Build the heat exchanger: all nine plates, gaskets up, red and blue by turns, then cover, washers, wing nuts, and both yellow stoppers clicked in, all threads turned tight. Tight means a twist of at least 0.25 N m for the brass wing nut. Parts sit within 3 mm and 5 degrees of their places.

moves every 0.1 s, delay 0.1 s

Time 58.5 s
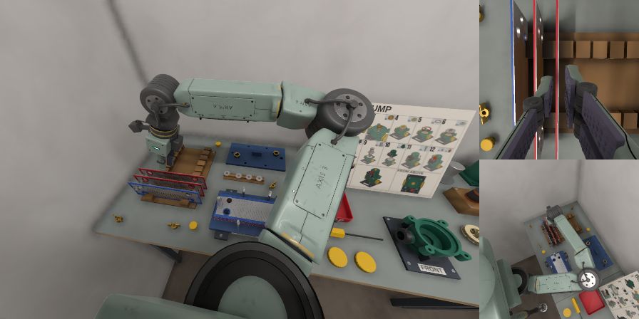C548 R437600336466594505516500599013e547549319

R500506500
R500513500
R501519499
R501521499
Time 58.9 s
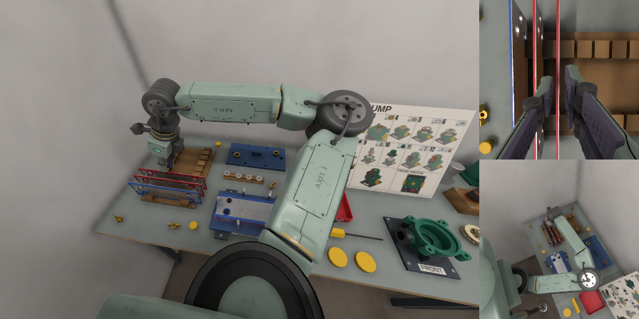C548 R437604336466594505517500599013e547551320

R501519499
R501515499
R501508500
hold
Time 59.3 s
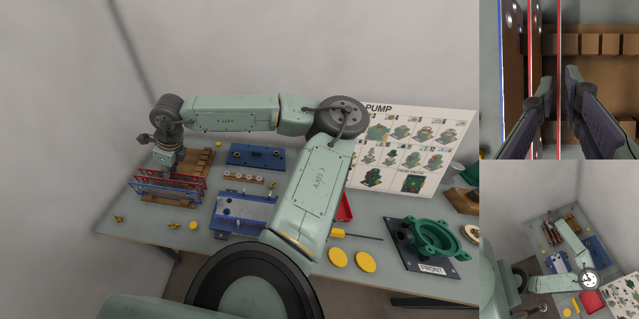C548 R437611335466594505516500599013e548553320

hold
R500500500500500500487
hold
hold
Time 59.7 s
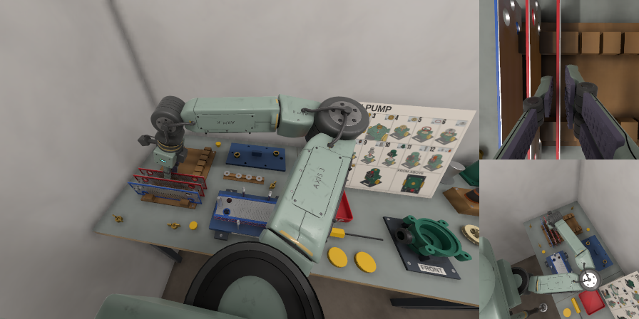C548 R438612335466594505517500599009e548554320

hold
hold
hold
hold
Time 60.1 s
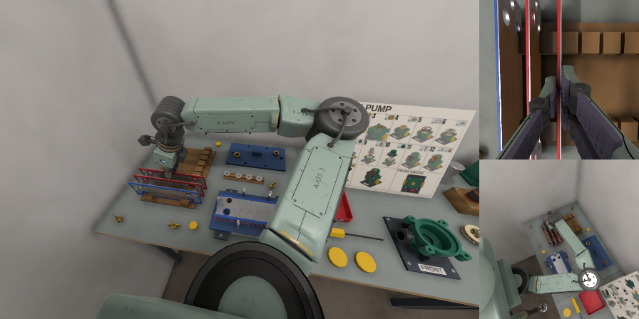C548 R438612335466594505517500599003e548554320

hold
R500491500
R500480500
R500465500
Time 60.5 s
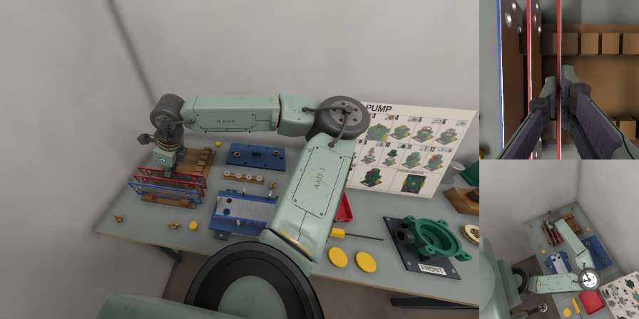C548 R438608335466594505517500599003e548552320

R500454500
R504454498498500500500
R510462496495500501500
R527475493487500503500
